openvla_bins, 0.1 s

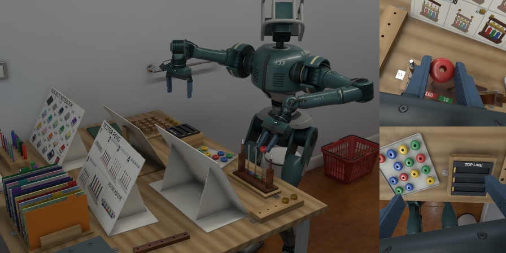R -47 -154 2165, 1 92 39, -76 -24 61, 110. L 298 83 1907, -54 83 -16, -66 -29 69, 32. Base. Camera 994, -1 -92 -38

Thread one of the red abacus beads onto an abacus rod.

128 128 128 128 128 128 255 128 132 129 128 128 128 55 128 128 128
